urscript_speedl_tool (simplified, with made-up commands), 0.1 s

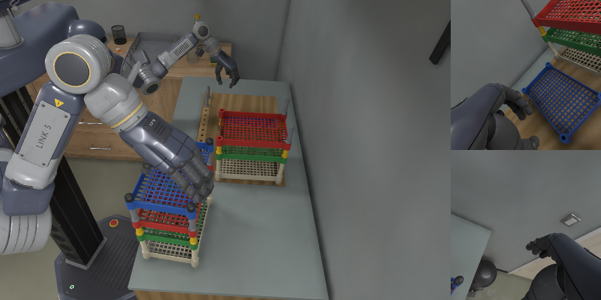R -71 420 348, 0 100 0, 95 0 -30, 96, tips 15 -12 123, 21 106 124, 4 106 125, -13 107 122, -28 104 102. L 31 733 1141, 0 100 0, -96 0 30, 32, tips 15 -23 124, 23 -71 126, 7 -70 125, -10 -40 66, -21 -39 59. Base. Camera 945, 3 71 71, 100 -4 0

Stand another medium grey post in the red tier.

right: speedl(in_tool([0.000, 0.000, 0.000, 0.00, 0.00, 0.00]), a=5)
right: rq_move(0)
right: set_thumb([0.000, 0.000, 0.000])
right: set_index([0.000, 0.000, 0.000])
right: set_middle([0.000, 0.000, 0.000])
right: set_ring([0.000, 0.000, 0.000])
right: set_little([0.000, 0.000, 0.000])
left: speedl(in_tool([-0.094, 0.187, 0.109, 0.02, 0.00, 0.19]), a=5)
left: rq_move(169)
left: set_thumb([0.000, 0.000, 0.000])
left: set_index([0.000, 0.000, 0.000])
left: set_middle([0.000, 0.000, 0.000])
left: set_ring([0.000, 0.000, 0.000])
left: set_little([0.000, 0.000, 0.000])
set_base([0.000, 0.000, 0.00])
